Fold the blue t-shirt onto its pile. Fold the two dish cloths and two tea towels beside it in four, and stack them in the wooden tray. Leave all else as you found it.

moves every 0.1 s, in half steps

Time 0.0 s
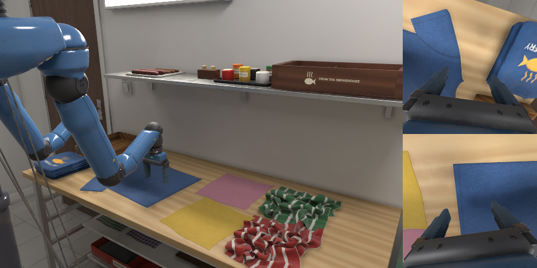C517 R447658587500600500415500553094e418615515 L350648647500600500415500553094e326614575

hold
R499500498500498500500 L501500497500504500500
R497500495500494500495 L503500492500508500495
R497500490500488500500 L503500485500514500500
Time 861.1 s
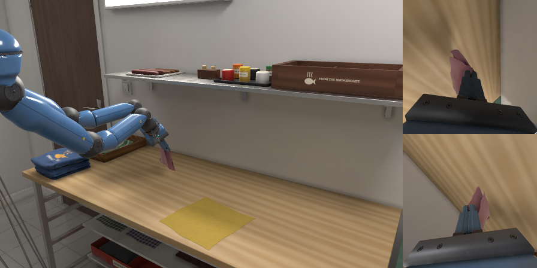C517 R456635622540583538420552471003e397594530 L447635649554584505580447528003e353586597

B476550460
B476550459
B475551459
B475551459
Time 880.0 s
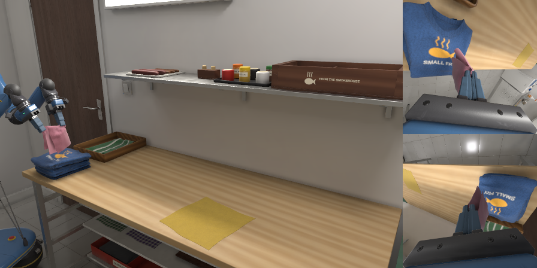C517 R301614639551586496422548541003e208611627 L315614664536587466577451458003e232611706

B496487500
B498494501
B502494503
B506484508
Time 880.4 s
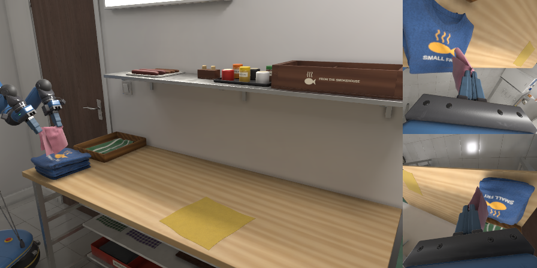C517 R299614635551586496422548541003e207611623 L312614660536587466577451459003e230611702

B510471514
B513459520
B516450523
B518445526
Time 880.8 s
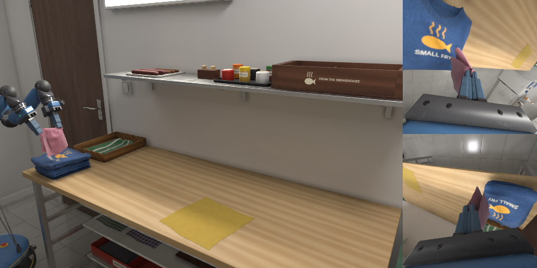C517 R302614629551586498420548537003e211611609 L314614655538586467579451463003e230611689

B519443528
B519443528
B519446527
B517452525
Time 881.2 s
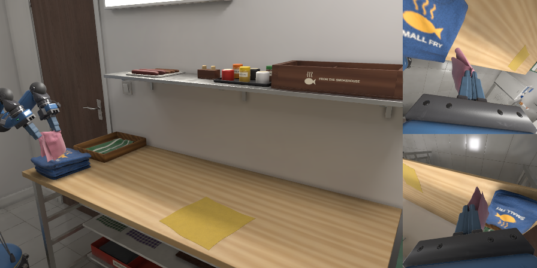C517 R309614612551586504417548529003e219611588 L319614639541587471582451470003e231611669

B514461520
B510471514
B506482509
hold
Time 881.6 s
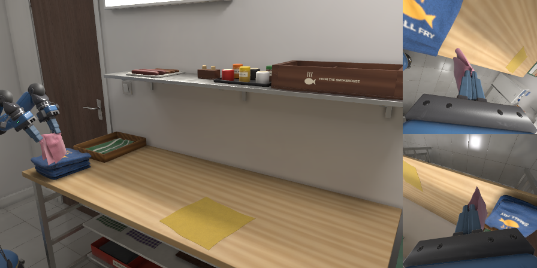C517 R314614603550586506416547525003e225611576 L322615631542587474584452474003e233610658

B501498503
B505495506
B509489510
B513484514
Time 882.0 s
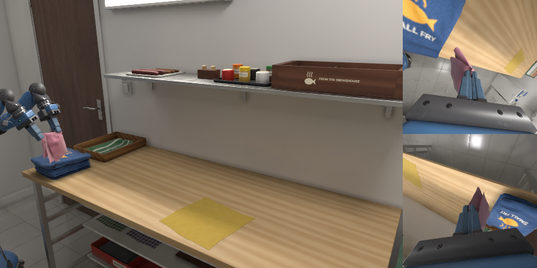C517 R315613607551586506415548523003e228611575 L322614634543586473584451476003e234611657

B517479518
B521476521
B523474524
B525472528
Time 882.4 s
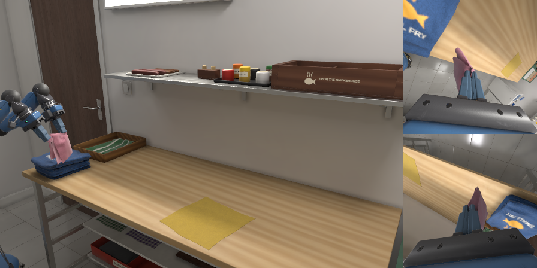C517 R324614604550586510414548518003e238611569 L330614632544587477585451481003e240611651

B527469531
B530467533
B532465534
B533463535
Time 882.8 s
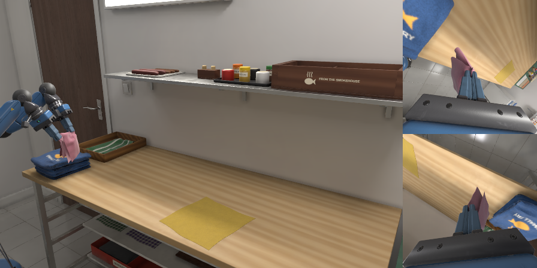C517 R337613606549586515413548509003e255611562 L340614635546587481587451490003e248611644

B534461537
B535461538
B535462538
B534462537
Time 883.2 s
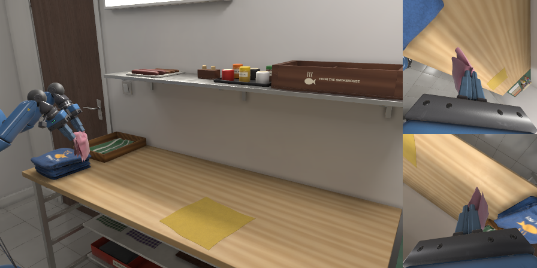C517 R352614608546586521412548499003e276611555 L352614637548587487587451500003e259611636

B534462537
B533463536
B532465535
B530467533
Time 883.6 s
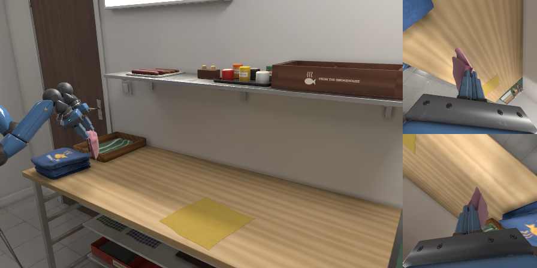C517 R366614613544586526413548489003e296611552 L362614641549587492587452510003e271610630

B528469530
B525471527
B522474525
B519478522
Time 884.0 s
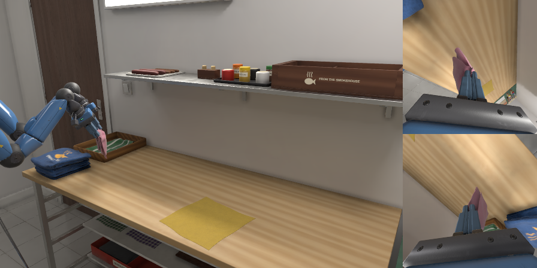C517 R377614618541586529414548481003e312611550 L370615646550587497586452517003e280610626

B516482518
B513485514
B509489510
B505493506
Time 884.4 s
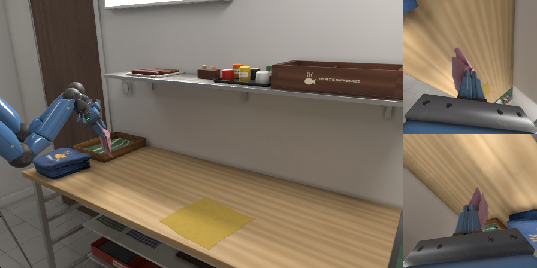C517 R382614620540586531415548477003e321611550 L375615648550587499585452521003e285610624

B502497503
B502495504
B504488508
B508479514
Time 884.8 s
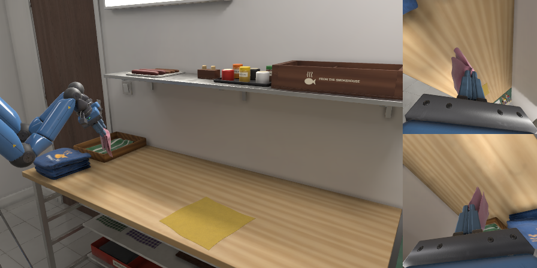C517 R382613621540586532416548476003e323611549 L374614649550587500584451523003e286610623

B511470520
B514462526
B517456530
B519450534
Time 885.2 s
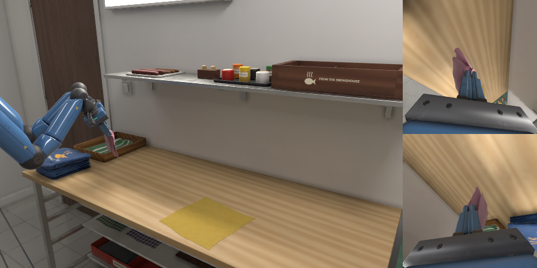C517 R390614620537586535418548470003e336611544 L380614647550587504582451529003e294611615

B521446538
B522442542
B523440543
B524438544
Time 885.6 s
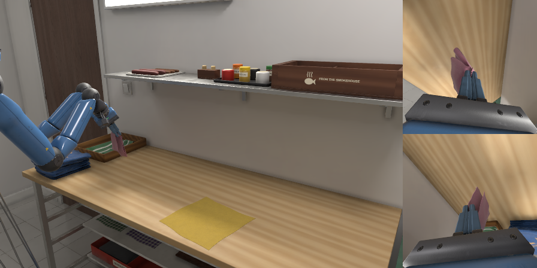C517 R401614620532586539422548460003e358611538 L388614645549587510578451539003e307610602

B525438544
B525438543
B523440542
B522444540
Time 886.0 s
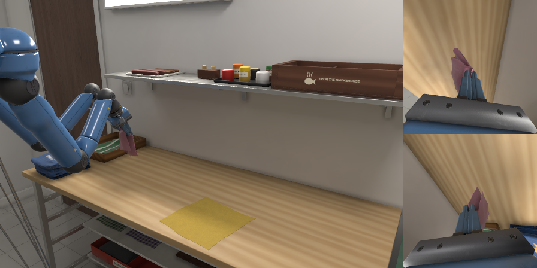C517 R415614621527586543428548449003e382611534 L398614645547587516572452549003e323610592

B520448537
B518453533
B515460529
B512467523
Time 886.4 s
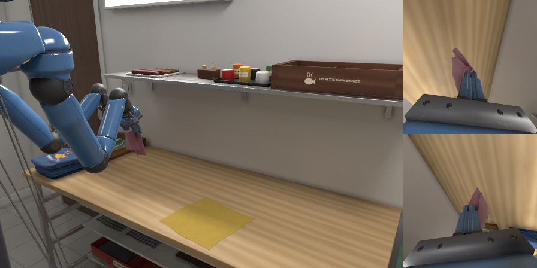C517 R424614624522586546434548442003e400611534 L405614646545587521567452557003e336610585

B509474518
B506482513
B503491507
hold
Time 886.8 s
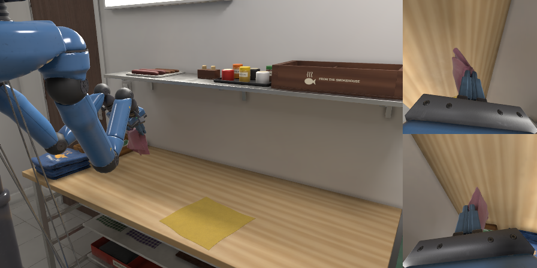C517 R428614625520586547436548439003e408611535 L408614646544587523564452559003e341610582

hold
hold
hold
hold
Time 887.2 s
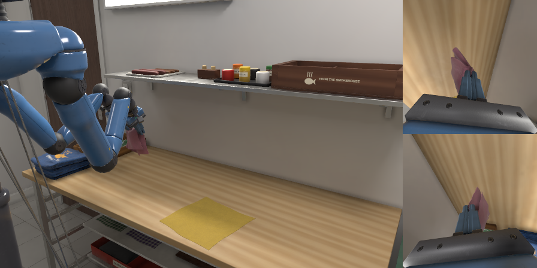C517 R426614626520586547436548439003e407611535 L407614646544587523564451559003e340610582

hold
hold
hold
hold
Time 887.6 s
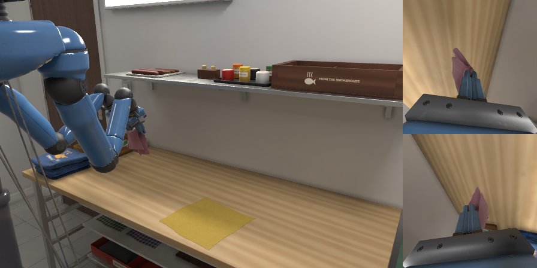C517 R427614625520586547436548439003e408611535 L407614646544587523564452559003e341610582

hold
hold
hold
hold
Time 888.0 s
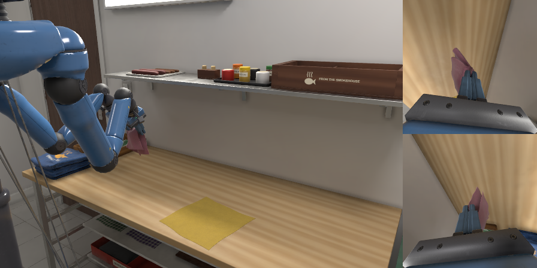C517 R427614626520586547436548439003e408611535 L407614646544587523564451559003e341610582

L500498500
R500490500e500492500 L500490500e500492500
R500474500e500476500 L499476498e500476500
R499460498e500462500 L499460498e500462500
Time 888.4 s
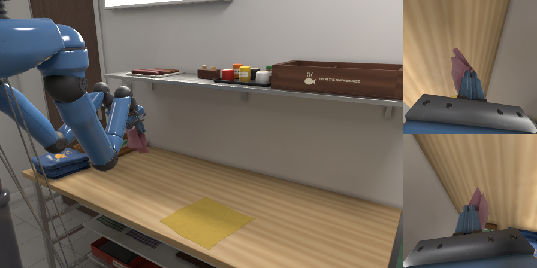C517 R427612626520586547436548439003e408609535 L407613646544587523564452559003e341608582

R499450498e499456503 L499450498e502456504
R499448498e500456504 L499448498e503456505
R500454500e501458502 L500456500e501458502
R500460500e500460500 L500462500e500460500
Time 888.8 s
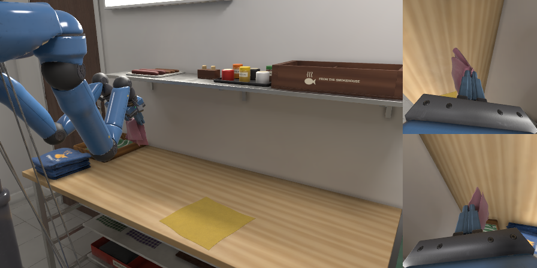C517 R427600625520586547436548439003e408599535 L407601646544587523564451559003e341598583

R500470500e500464496 L498470501e496464497
R500484500e499476494 L498484501e495476496
hold
hold
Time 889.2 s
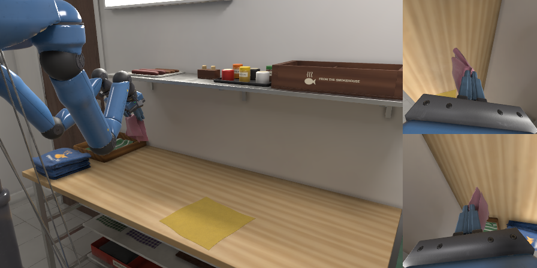C517 R427596626520586547436548439003e408593535 L407597646544587523564452559003e341593582

hold
hold
hold
hold
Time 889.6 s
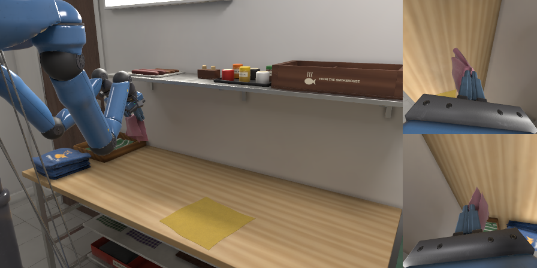C517 R427596626520586547436548439003e408594535 L407597646544587523564452559003e341593582

hold
hold
R500500500500500500504
hold
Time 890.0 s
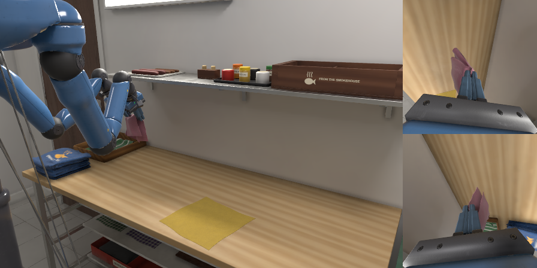C517 R427596626520586547436548439003e408594535 L407597646544587523564451559003e341593582

R499498498500500500507
R499496498
R499496498500500500509
R499496498
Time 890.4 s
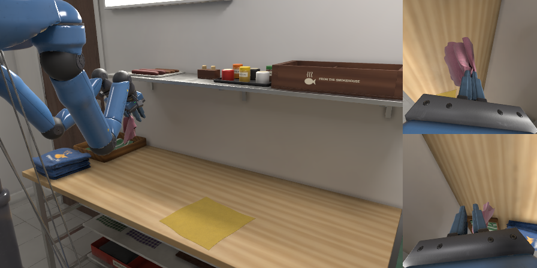C517 R427596625520586547436548439019e408594535 L407597646544587523564452559003e341593582

R499496498500500500506
R498496496502498504500 L501498497497502499500
R500498496504496507500 L501498497496502497500
R504502491506494512500 L500500500495502496500
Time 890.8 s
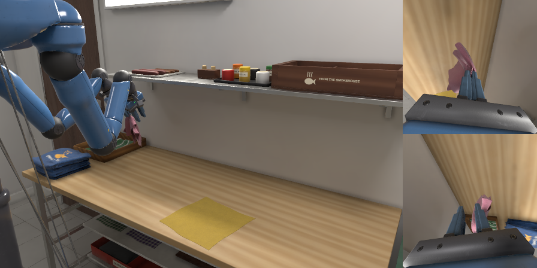C517 R427595625518586548436547439025e408594534 L407597646545587522564452559003e341593583

R511502486508492516503 L500500500493504495500
R515502481508492516500 L500498500492506493500
R519504479508492516500 L500498500492506493500
R519506479508492516500 L499500498491504496500
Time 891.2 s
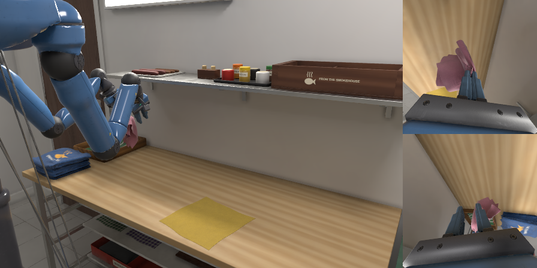C517 R430596621503584554434543438028e412596529 L407597646550585515564452560003e339592585

R519506479509492518500 L497500499491504496500
R515508481508490520500 L500500500493506495500
R511512483510490524503 L500500500493504495500
R510520484512492528500 L500498500493504495500
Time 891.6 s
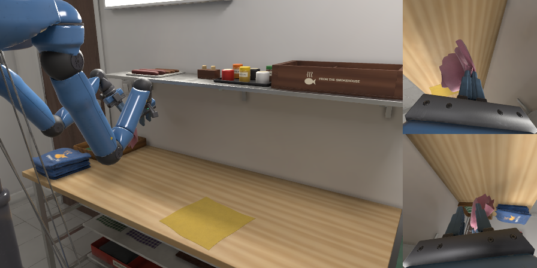C517 R433598617486579560432537436028e416599522 L407597646553584508565453560003e339592587

R510530484514492531500 L500498500493504495500
R510538484515490533500 L500500500494504496500
R509544486515490533500 L500500500494504496500
R507548487515490533500 L498498501494504496500
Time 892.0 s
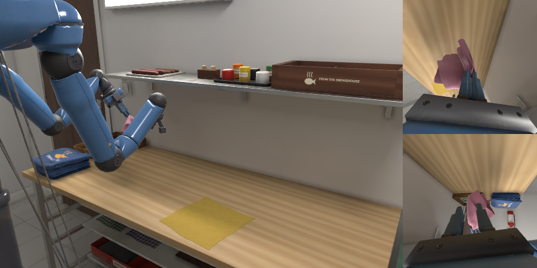C517 R435606614464566566429526435031e418602514 L407597646556583502566454560003e338591588

R505548488515492533500 L498500501494502496500
R503544492515492533500 L500500500493502495500
R499542494515490533500 L501498497493504495500
R496536497515494528500
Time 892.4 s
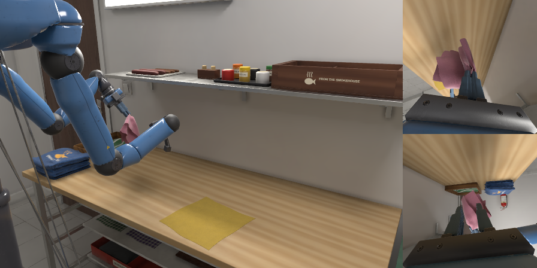C517 R436616612447549569428517432031e419602510 L407597646559581497565455561003e337590590

R495532503514498527500
R489530505514498527500
R488528506514498527500
R486528507514498527500
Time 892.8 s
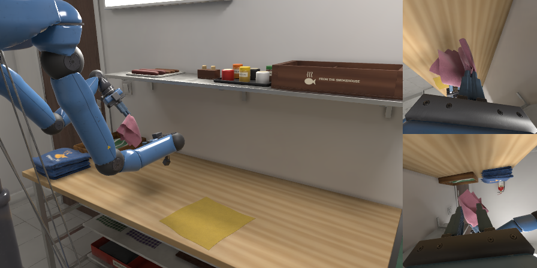C517 R434623613436528572427509432031e421602510 L407597646559581495566456561003e337590590

R485526510514498527500
R486522512514498522500
R486516512511498517500 L500500500498500501500
R488512508506498512500
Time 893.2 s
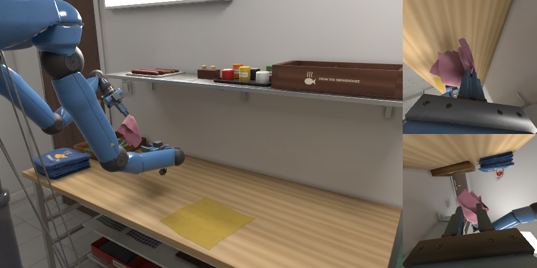C517 R431629615431506572427502431031e423600514 L407597646559581495566456561003e337590590

R491508505505500509500
hold
R497498499501500502500
hold
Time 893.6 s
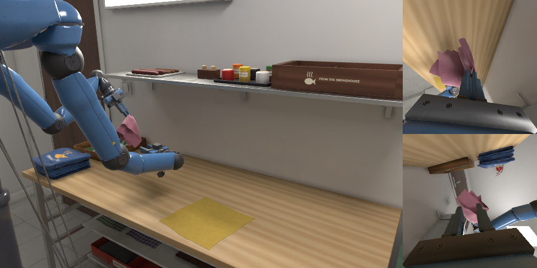C517 R430630616431502573427500431031e424600515 L407597646559581495566456561003e338590590

R500500500
hold
hold
hold
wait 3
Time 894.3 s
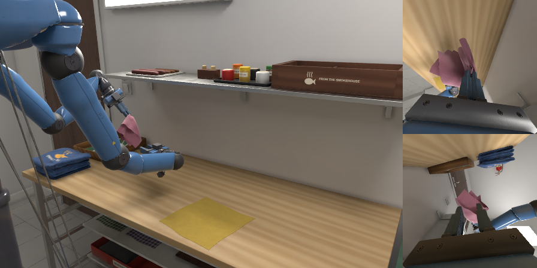C517 R430630616431502572428500431031e424600515 L407597646559581495566456561003e338590590

hold
hold
R498498501500502500500 L502498499500494500500
R499498503500504500497 L504498500500488500500
R500496504501508502500 L506500499500482500500
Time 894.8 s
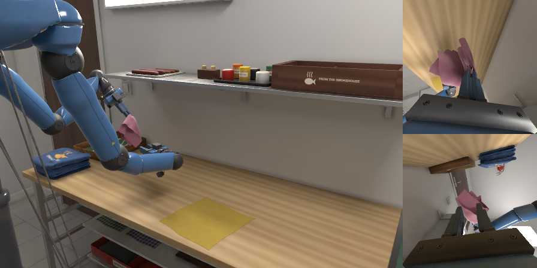C517 R430630617433502574426500433031e423600515 L408597647559581499562456565003e338590589

R499494507503512501500 L508500498500476500500
R497494508503514501500 L511500499500470500500
R498492510503514501500 L513498500500466500500
R498492510504516503500 L513498500500464500500
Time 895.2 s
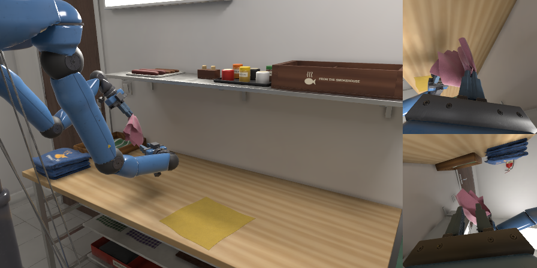C517 R430628619441499581419500441028e420602511 L411597646557581512545456578003e338593585

R498492510504518503500 L512500501500462500500
R498494510503516501500 L512500501501462497500
R498492510503516501497 L511498499501462497500
R498492510504518503500 L511498499500462500500
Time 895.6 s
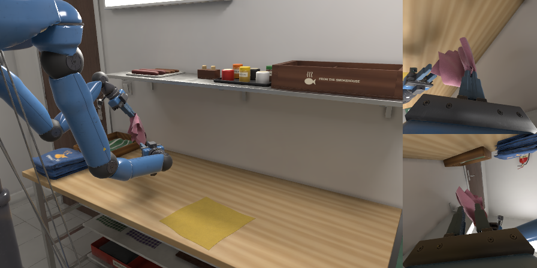C517 R429627621452497588412500452025e415604507 L413597646552580529520456587003e339595580

R500492509504518503500 L511498499500464500500
R500492509503516501500 L511500499500464500500
R500492509504516500497 L509500500500462500500
R498492510505516502500 L509500500500462500500
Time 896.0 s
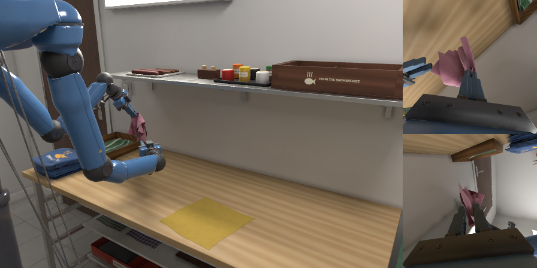C517 R429625623464494593407501464022e412605504 L415597646542581542494456590003e343595577

R500492509504516503500 L509498500500462500500
R500492509503516501500 L508498498500464500500
R500494509503516501500 L510498497500464500500
R499494507504514503500 L508500498500468500500
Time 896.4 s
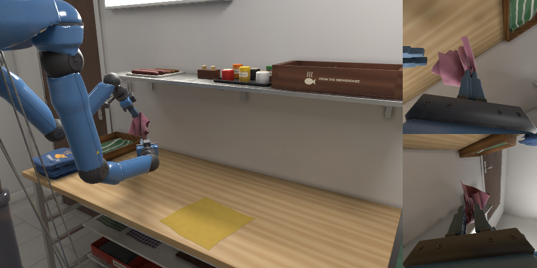C517 R429624625475491596403500475022e409606501 L417597646528581552470456585003e348593575

R498494505503512501500 L505500497500474500500
R500496504501510502500 L504500498500480500500
R499496503501506502500 L504498498500486500500
hold
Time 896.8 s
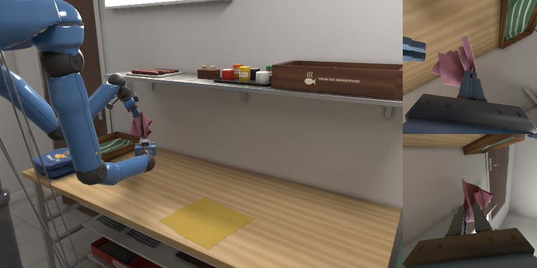C517 R429623626481490598402499481022e407606500 L418597646521581555459456580003e351592574

hold
R500500500
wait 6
R498498505
R497498513500502500500
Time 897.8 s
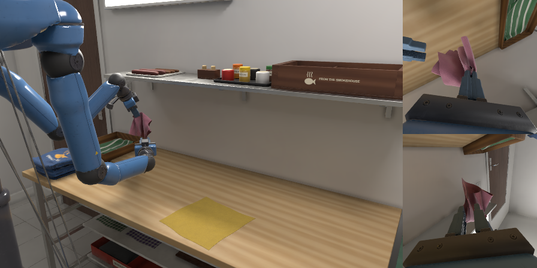C517 R429623627481490598402500481022e408606500 L418597646521581555459456580003e351592574

R494500519
R493500522
R494500523
R494498523
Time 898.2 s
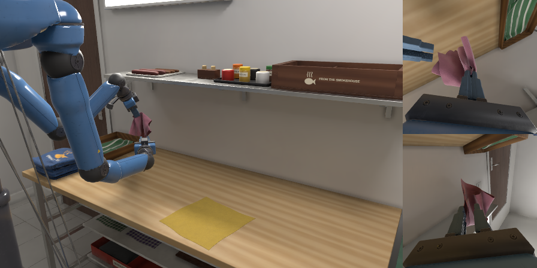C517 R428623632482490598402500482022e409605504 L418597646521581555459456580003e351592574

R494500519
R497500515
hold
hold
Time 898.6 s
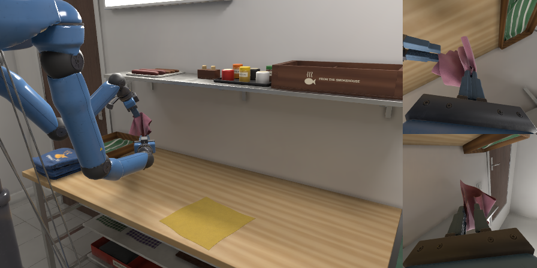C517 R427623635482490598402500482022e409605507 L418597646521581555459456580003e351592574

hold
hold
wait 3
R499500503
R496500506
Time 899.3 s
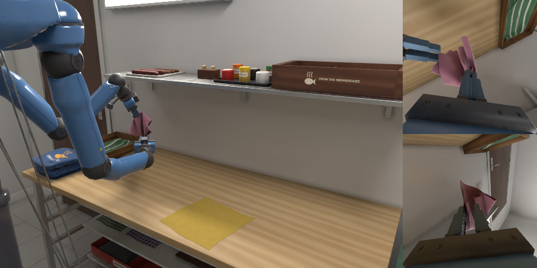C517 R427623635482490598402500482022e409605507 L418597646521581555459456580003e351592574

R492500506
R488502504
R490500503
R493498504
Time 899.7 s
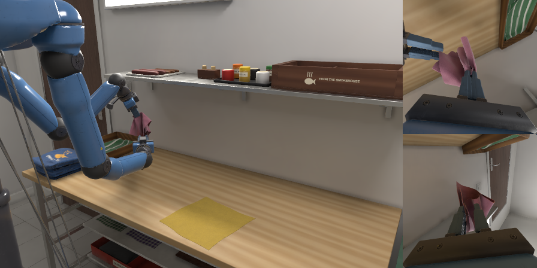C517 R425623636482490598402499482022e409604507 L418597646521581555459456580003e351592574

R496498509
R497498511
R497498513
R497498511
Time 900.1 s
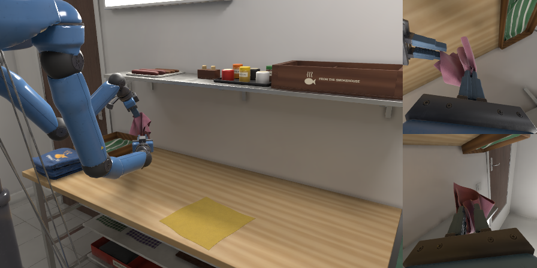C517 R424623639482490598402500482022e410604509 L418597646521581555459456580003e351592574

hold
R500500500
hold
hold
hold
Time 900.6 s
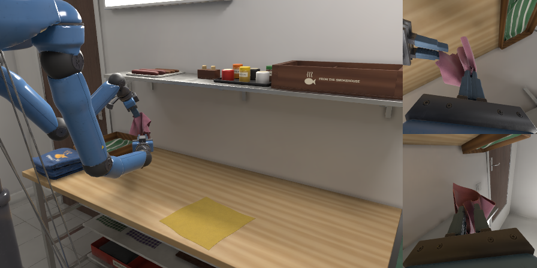C517 R424623639482490598402500482022e410604510 L418597646521581555459456580003e351592574

hold
hold
hold
R499498503500500500491
R500498504500500500486
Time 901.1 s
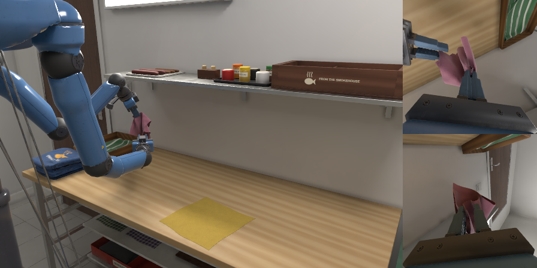C517 R424623639482490598402500482022e410604510 L418597646521581555459456580003e351592574

R502500504
hold
R501498502
R500498500500500500495
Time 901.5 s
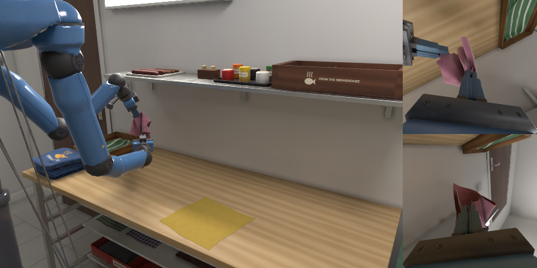C517 R424623640482490598402499482006e410604511 L418597646521581555459456580003e351592574

R500498500
hold
hold
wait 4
R502498495500498496500
